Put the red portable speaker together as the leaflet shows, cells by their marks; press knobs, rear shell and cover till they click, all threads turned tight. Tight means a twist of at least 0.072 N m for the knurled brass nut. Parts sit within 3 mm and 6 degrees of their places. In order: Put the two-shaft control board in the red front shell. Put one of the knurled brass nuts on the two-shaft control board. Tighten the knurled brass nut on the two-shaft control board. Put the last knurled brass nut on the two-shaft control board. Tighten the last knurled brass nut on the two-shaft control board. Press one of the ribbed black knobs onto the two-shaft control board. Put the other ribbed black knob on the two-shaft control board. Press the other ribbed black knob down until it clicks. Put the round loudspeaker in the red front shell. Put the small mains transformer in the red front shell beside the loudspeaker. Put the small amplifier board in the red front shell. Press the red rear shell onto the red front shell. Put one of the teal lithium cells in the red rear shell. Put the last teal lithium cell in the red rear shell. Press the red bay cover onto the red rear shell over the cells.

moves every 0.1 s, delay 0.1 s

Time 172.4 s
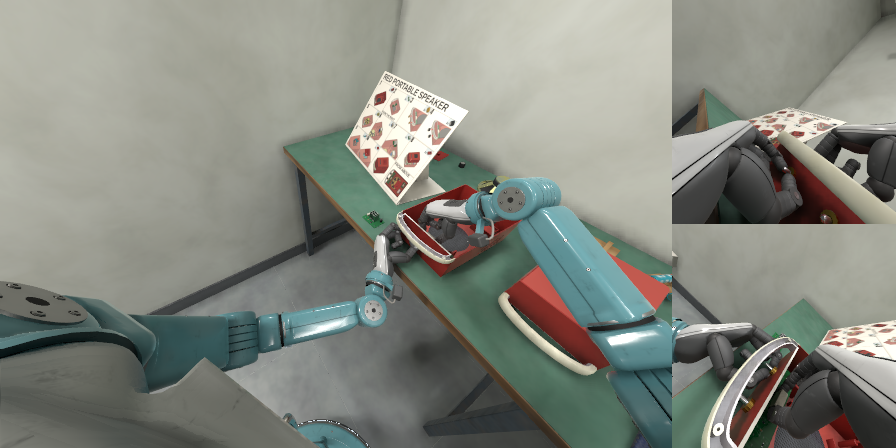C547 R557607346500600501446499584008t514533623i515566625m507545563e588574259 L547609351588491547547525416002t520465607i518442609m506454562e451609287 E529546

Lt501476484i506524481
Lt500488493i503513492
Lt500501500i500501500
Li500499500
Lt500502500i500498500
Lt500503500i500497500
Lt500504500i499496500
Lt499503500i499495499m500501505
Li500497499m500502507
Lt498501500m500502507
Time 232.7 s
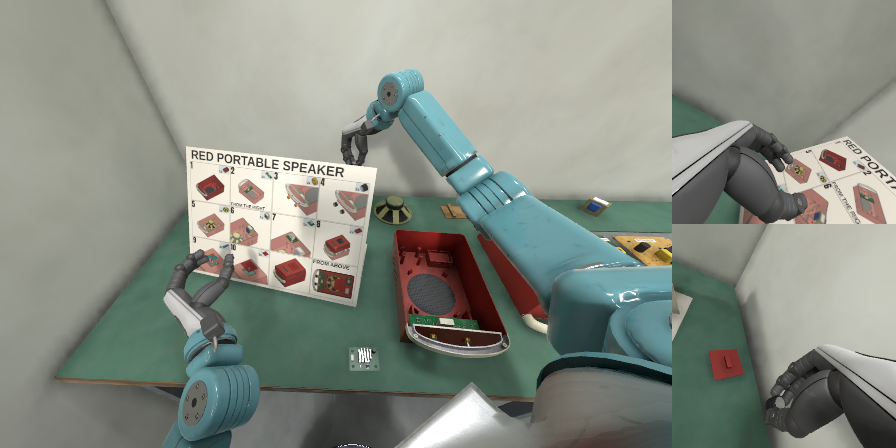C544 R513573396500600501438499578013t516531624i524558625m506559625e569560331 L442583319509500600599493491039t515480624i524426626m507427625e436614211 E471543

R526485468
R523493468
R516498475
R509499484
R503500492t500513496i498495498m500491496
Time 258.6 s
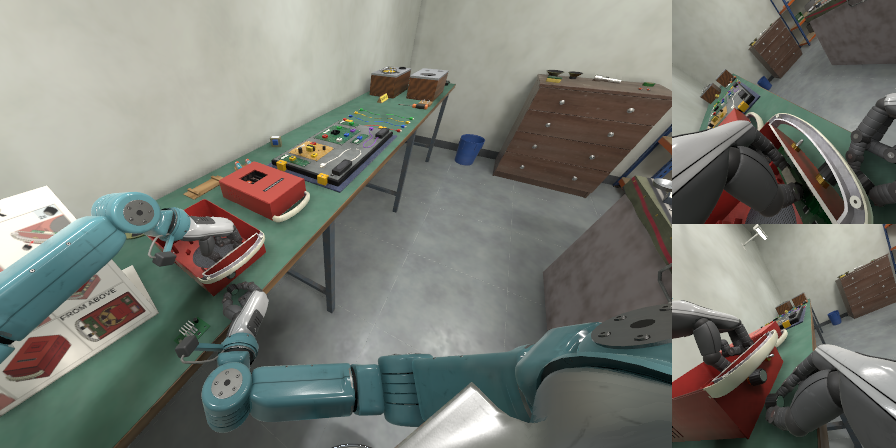C543 R440617323429534562565497576006t515532624i515562625m507544566e528609278 L433608343499600501436500423009t516471624i515437624m506455562e400563256 E471543

R507492504500497500500e511499515
R513491507499495501500e520502515
R518490511498492501500m500501498e530503517
R521490515498492501500e533502518
R520491520499494501500
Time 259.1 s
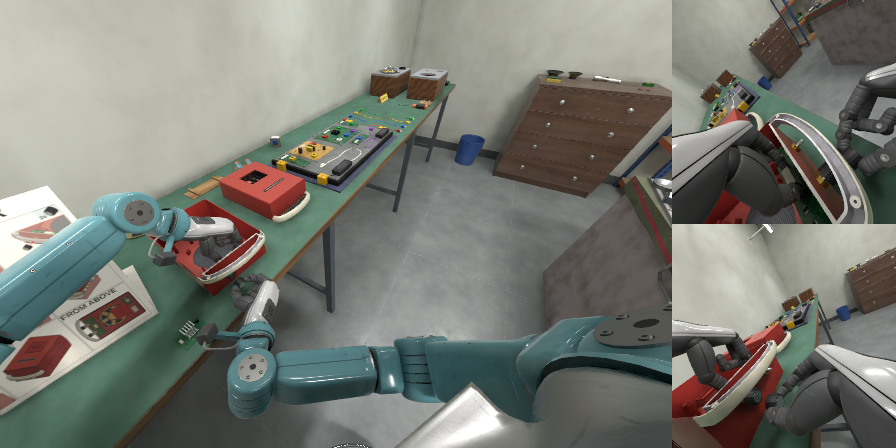C543 R446612326423534554558499582007t515532624i515562625m507545563e536609285 L433608343499600501436500423009t516471624i515437624m506455562e400563256 E471543

R516493524
R511495526500499500500
R506497524
R499500519
R496502513
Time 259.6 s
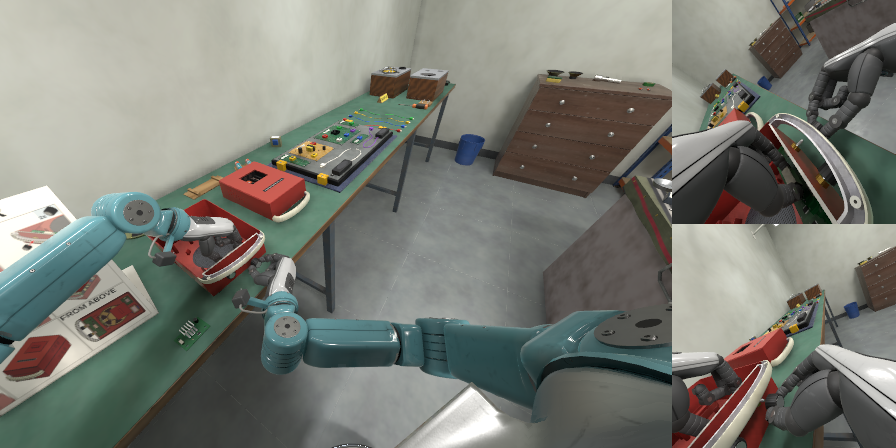C543 R453608337421534551554500584007t515532624i515562625m507545562e546608293 L433608343499600501436500423009t516471624i515437624m506455562e400563256 E471543

R495501507
R496501504
R498502503
hold
hold
hold
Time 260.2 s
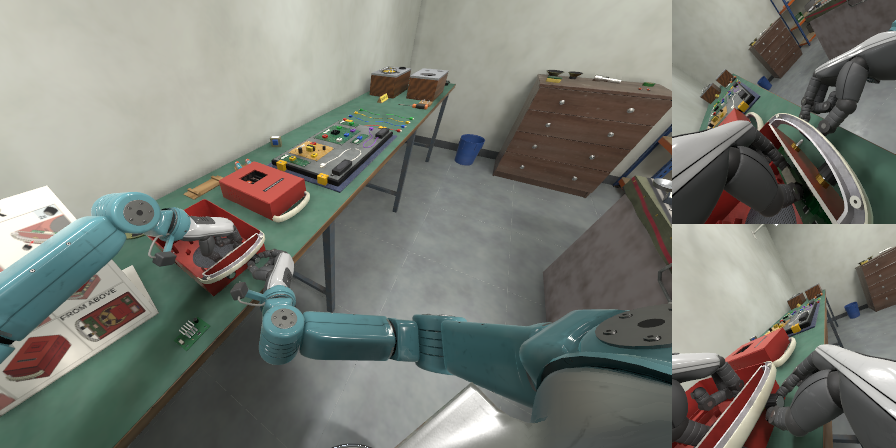C543 R451608339421534551554500584007t515532624i515562625m507545562e545607294 L433608343499600501436500423009t516471624i515437624m506455562e400563256 E471543

R499502502500500500500
R499503501501500500500
R498503501
R498503502501499500500
R498503503501499500500
R497502503
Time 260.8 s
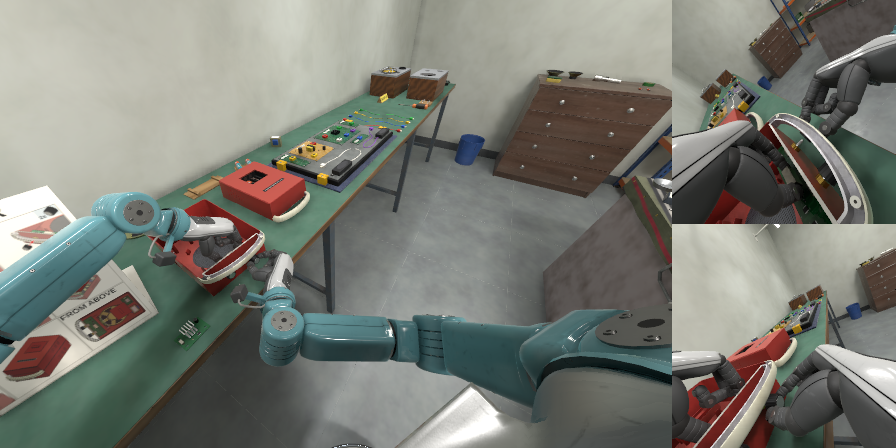C543 R450609339421533551554498584007t515532624i515562625m507545562e545607294 L433608343499600501436500423009t516471624i515437624m506455562e400563256 E471543

R496502503
R496502504
R496502505
R495501505
R495501504
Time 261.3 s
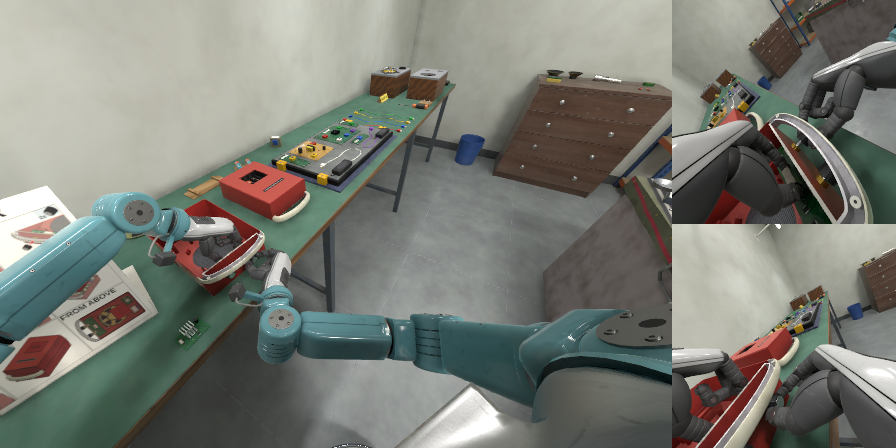C543 R449609340421532551554498584007t515532624i515562625m507545562e543607294 L433608343499600501436500423009t516471624i515437624m506455562e400563256 E471543

R496501504
R497502504
hold
R499502502
hold
Rt502513496
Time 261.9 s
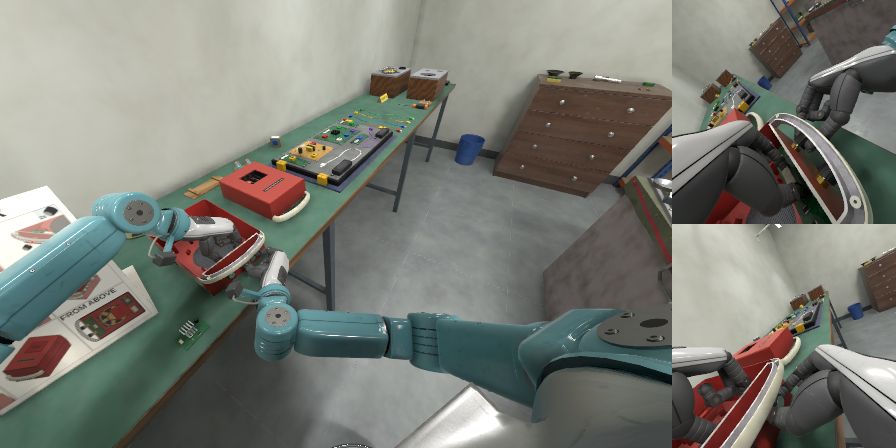C543 R448609341421532551554498584007t515532624i515562625m507545562e542607294 L433608343499600501437500423009t516471624i515437624m506455562e400563256 E471543

Rt501507498i501493498
Rt500501500i500499500
Rt500499500i500501500
Rt500498500i500501500
Rt500498500i500502500
Rt500497500i500502500
Rt500492500i500508500m500500502
Rt500492500m500499507
Rm500498508
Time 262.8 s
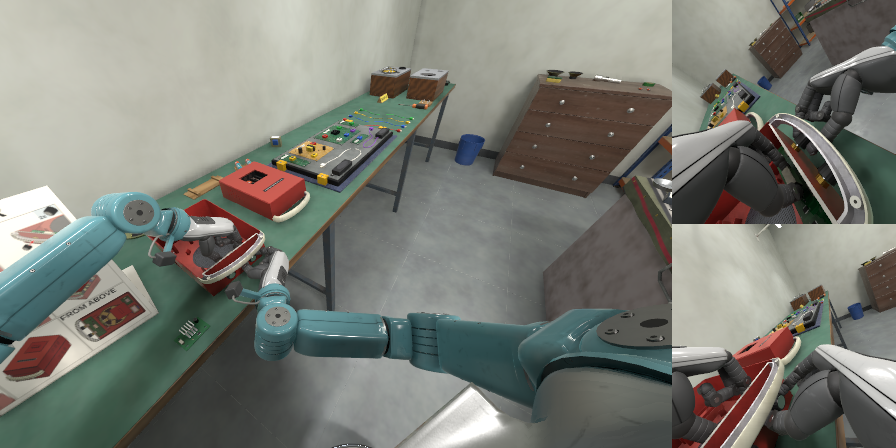C543 R448609341421532551554498584019t515524625i515570626m507545565e542607294 L433608343499600501436500423009t516471624i515437624m506455562e400563256 E471543

Rm500498508
Rm500500506
hold
hold
hold
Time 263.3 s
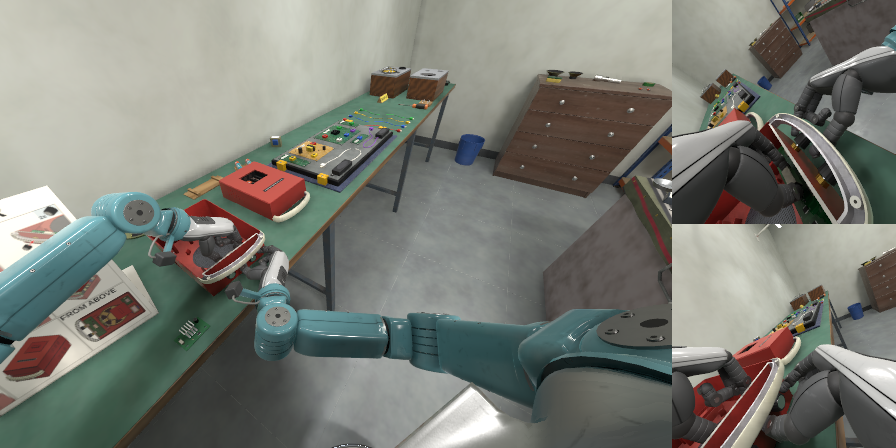C543 R448609341421532551554498584022t515521624i515573626m507544574e542607294 L433608343499600501436500423009t516471624i515437624m506455562e400563256 E471543

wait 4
R500502501
R502502500
R505501498e506500502
R508501496500500501500
R509502496501501504500
R509504495503501509500
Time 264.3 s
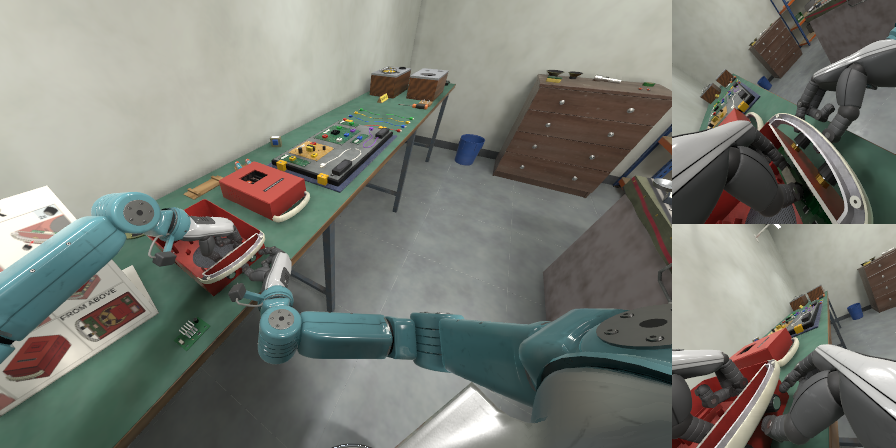C543 R450609339420532551554498584022t515521624i515573626m507544574e545607294 L433608343499600501436500423009t516471624i515437624m506455562e400563256 E471543

R508504495505501514500
R508505496506502517500
R508505497505502516500
R506504498504501512500
R503503500503501508500
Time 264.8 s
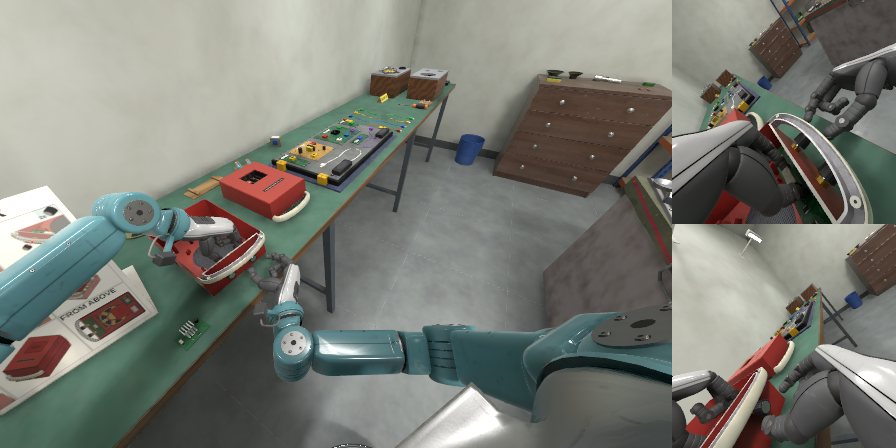C543 R455609336417508555556505583022t515521624i515573626m507544574e550610290 L433608343499600501436500423009t516470624i515437624m506455562e400563256 E471543

R501503501501501504500
hold
R499501502
hold
Rt503501500i500503500m499500501
Rt527514498i500519499m499500513
